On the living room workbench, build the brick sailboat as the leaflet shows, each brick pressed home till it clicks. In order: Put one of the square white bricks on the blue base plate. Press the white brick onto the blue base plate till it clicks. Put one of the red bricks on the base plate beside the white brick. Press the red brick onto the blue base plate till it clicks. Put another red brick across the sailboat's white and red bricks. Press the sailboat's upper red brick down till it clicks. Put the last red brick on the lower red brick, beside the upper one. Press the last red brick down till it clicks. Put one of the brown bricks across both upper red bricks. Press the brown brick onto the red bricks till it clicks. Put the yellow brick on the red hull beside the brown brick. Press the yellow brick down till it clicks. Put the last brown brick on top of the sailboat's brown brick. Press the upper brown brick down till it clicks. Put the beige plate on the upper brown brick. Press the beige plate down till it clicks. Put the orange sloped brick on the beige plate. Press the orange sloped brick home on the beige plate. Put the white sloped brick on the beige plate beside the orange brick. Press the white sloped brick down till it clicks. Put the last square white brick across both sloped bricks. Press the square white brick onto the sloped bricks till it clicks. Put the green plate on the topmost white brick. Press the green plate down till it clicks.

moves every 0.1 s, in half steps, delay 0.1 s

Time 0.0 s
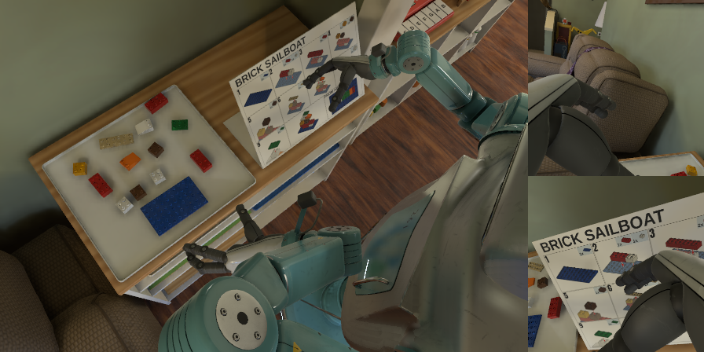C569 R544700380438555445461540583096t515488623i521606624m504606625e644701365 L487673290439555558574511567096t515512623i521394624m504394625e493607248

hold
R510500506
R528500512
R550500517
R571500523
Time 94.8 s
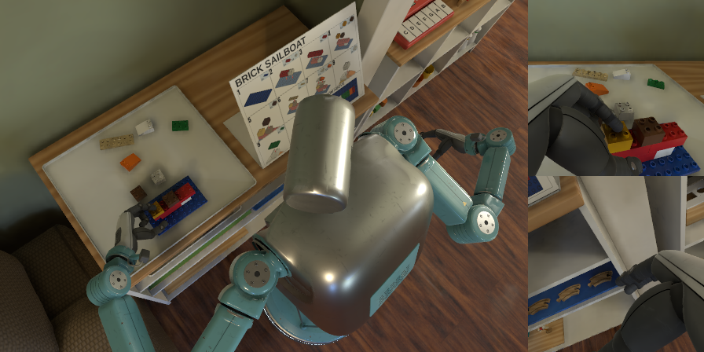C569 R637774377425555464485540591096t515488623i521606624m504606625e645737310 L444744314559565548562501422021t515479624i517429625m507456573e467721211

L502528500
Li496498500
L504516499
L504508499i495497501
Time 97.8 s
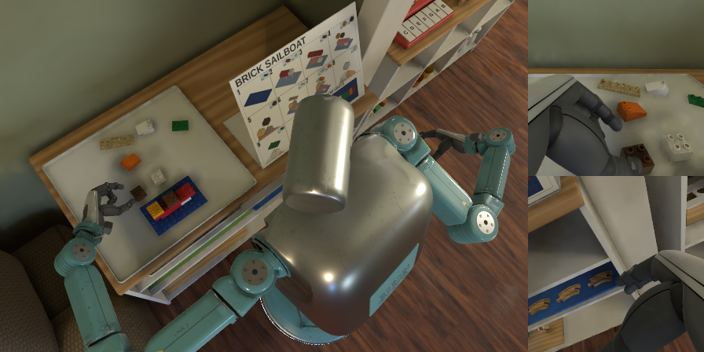C569 R637774377425555464485540591096t515488623i521606624m504606625e645737310 L422750330558564550565499424022t515479624i515427626m506456574e447717227

L521538517
L512532510
L505518503
hold
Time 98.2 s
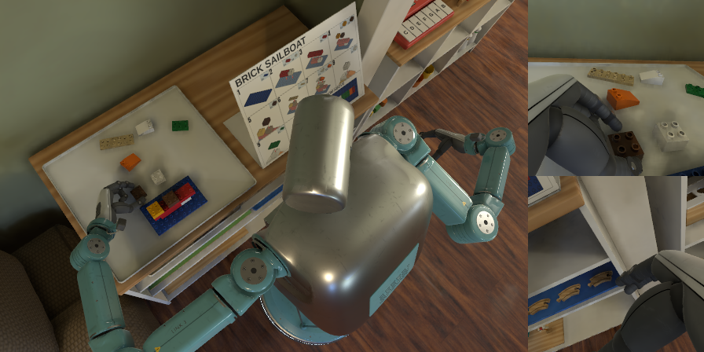C569 R637774377425555464485540591096t515488623i521606624m504606625e645737310 L426758334558565550565500424022t515479624i515427626m506456574e446718228

hold
hold
Lt500495500i500506500
hold
Li500506500
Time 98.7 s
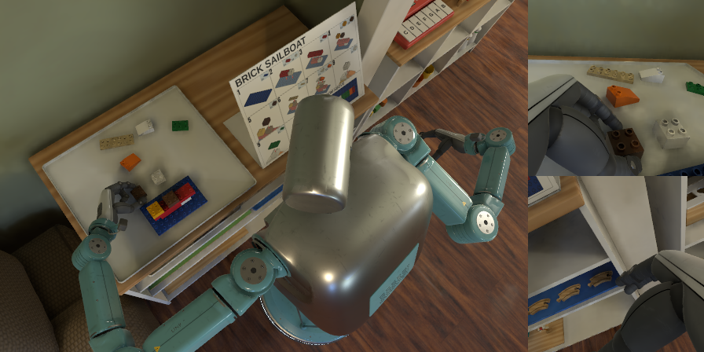C569 R637774377425555464485540591096t515488623i521606624m504606625e645737310 L426758334558565550565500424019t515477624i516430626m506456574e446718228

Lt500499500
Lt500494499i500507498m500500499
Lt501487497i502514496m500500497
Lt501481494i502518494
Lm500500497
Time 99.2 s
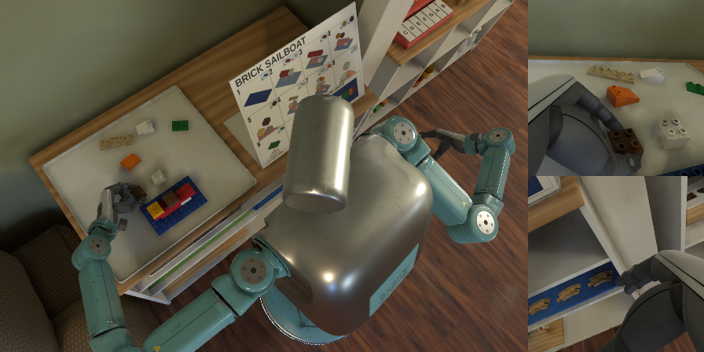C569 R637774377425555464485540591096t515488623i521606624m504606625e645737310 L426758334558565550565500424015t515475624i515433625m506456573e446718228

Lt501481495i502518495m500500497
Lm500500497
Lm500500497
hold
Lm500500497
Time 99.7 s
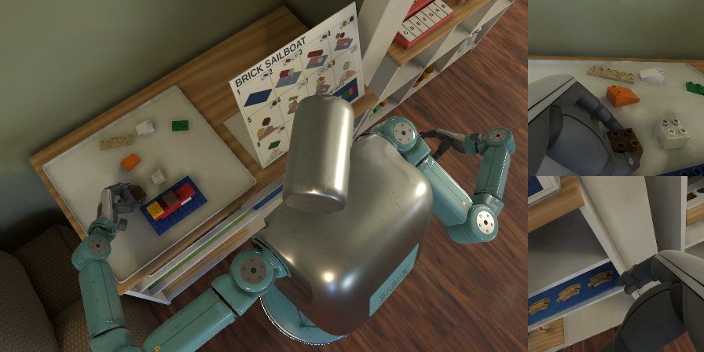C569 R637774377425555464485540591096t515488623i521606624m504606625e645737310 L426758334558565550565500424014t515474624i515433625m506456567e446718228

L500498500
L500484500m500500497
L500466500
L508448499
L517436495500502500500m500499499
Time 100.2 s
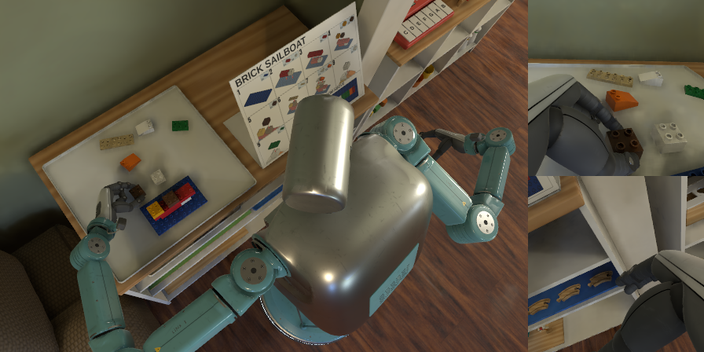C569 R637774377425555464485540591096t515488623i521606624m504606625e645737310 L426755334558565550566500424014t515474624i515433625m506456564e447717228

L533424490
L548418486502502500500
Re500500498 L564424481502504500500e526506473
L574440480
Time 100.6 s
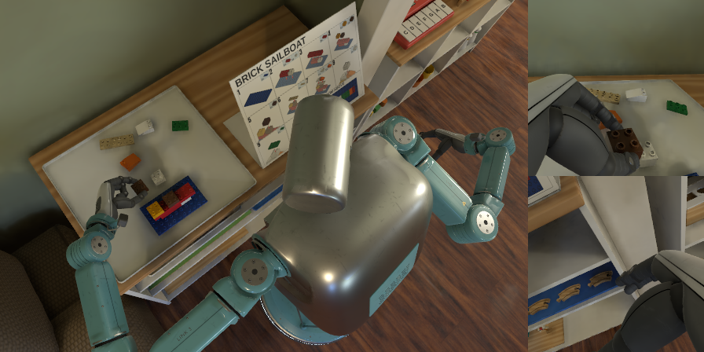C569 R637774377425555464485540591096t515488623i521606624m504606625e645737310 L433740332558565550565500424015t515474624i515433625m506455563e450716224

L576472479500504500500
L570506480
L546528486
L521536492
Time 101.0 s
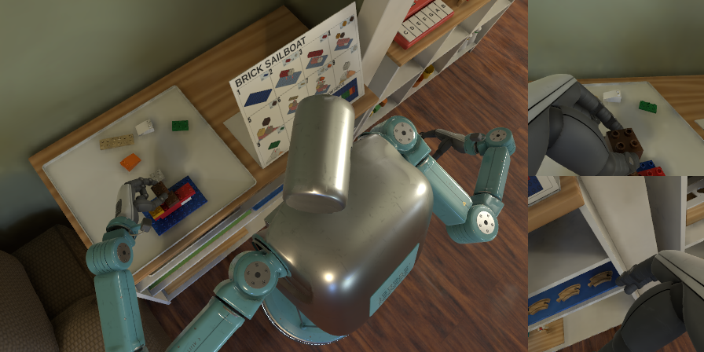C569 R637774377425555464485540591096t515488623i521606624m504606625e645737310 L448733328559565549563501423015t515474624i515433625m506455563e457718218

L508534497
L502528500
L500516500500502500500
hold
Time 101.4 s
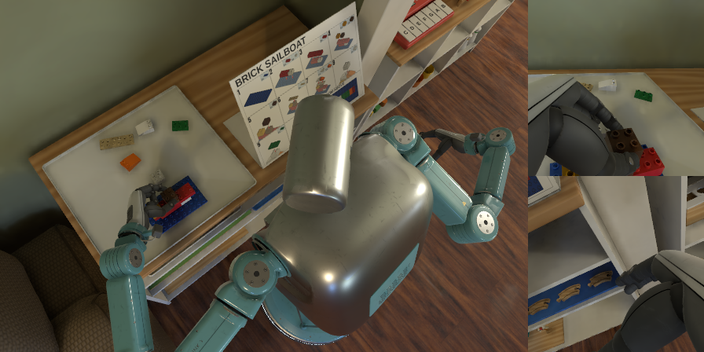C569 R637774377425555464485540591096t515488623i521606624m504606625e645737310 L451740327559564548563501422015t515474624i515433625m506455563e459719216

hold
hold
L498502502
L498504502500500498500
L498504502
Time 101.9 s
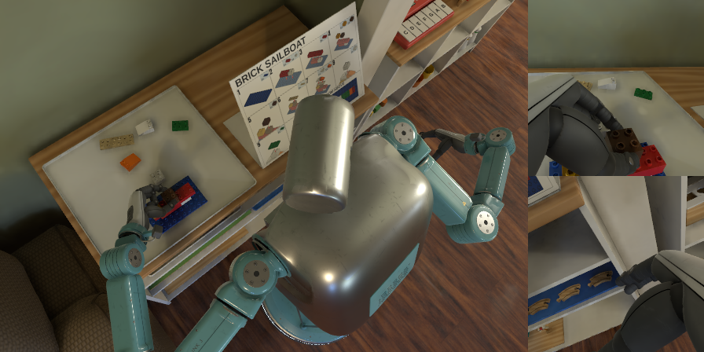C569 R637774377425555464485540591096t515488623i521606624m504606625e645737310 L451741327560564548562501422015t515474624i515433625m506455563e459719216

L498504500
L500504500
L500506500
hold
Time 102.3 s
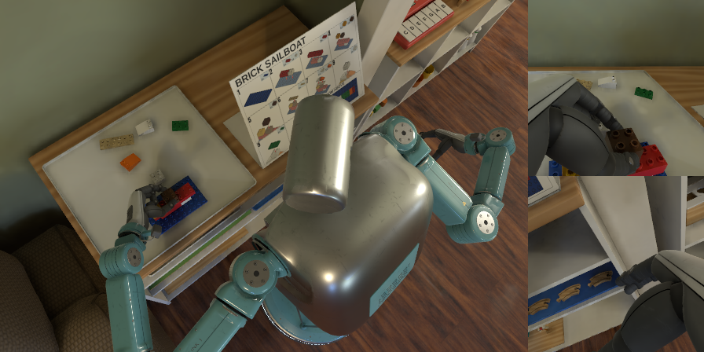C569 R637774377425555464485540591096t515488623i521606624m504606625e645737310 L450742327560564548562500422015t515474624i515433625m506455563e459719216

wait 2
L500502500t500491498i501509498
L500500500t499500500i500501500
Lt500501500i500499500
Lt500501500i500499500
L500492500t500502500i500498500
L502484500t500502500i500497500
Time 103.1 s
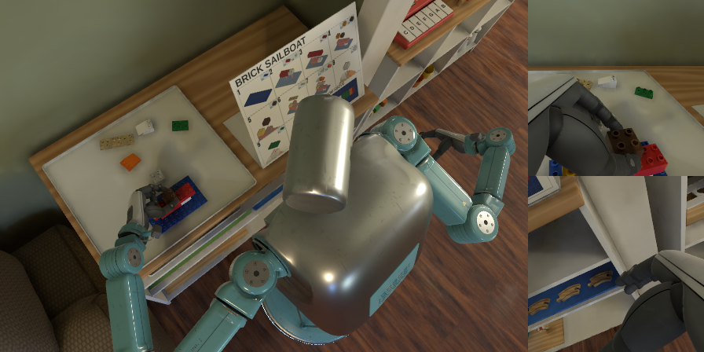C569 R637774377425555464485540591096t515488623i521606624m504606625e645737310 L450742327560564548562500422018t515476624i515431626m506455563e459719216

L505478495t500503500i500497500
L508476488t500502500m500501503
L513482480t500501500m500501507e520512485
L518494475m500502507e529516479
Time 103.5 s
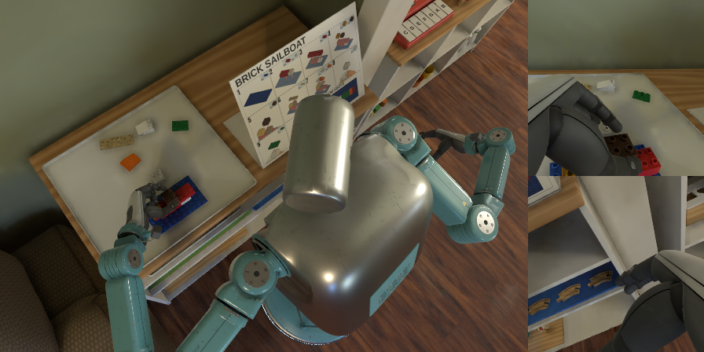C569 R637774377425555464485540591096t515488623i521606624m504606625e645737310 L452737325560564548562500422022t515479624i515428626m506456565e460719215

L515504481m500500506
L509512490m500500502
L503520495m500500502
L500524498m500500502
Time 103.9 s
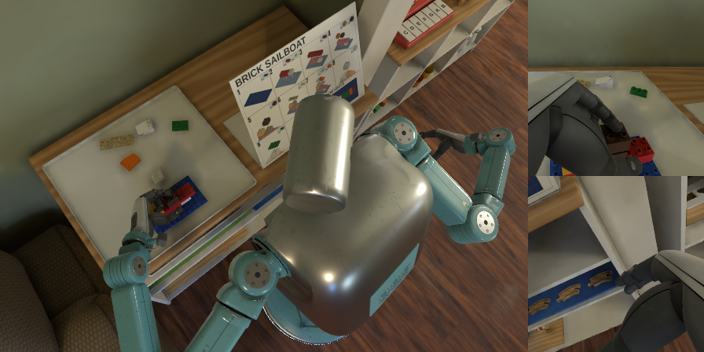C569 R637774377425555464485540591096t515488623i521606624m504606625e645737310 L454738322560564548563500422022t515479624i515428626m506457571e464721212

L500530498m500500502
L498530498m500499502
L502528498i498499500
Li496499500
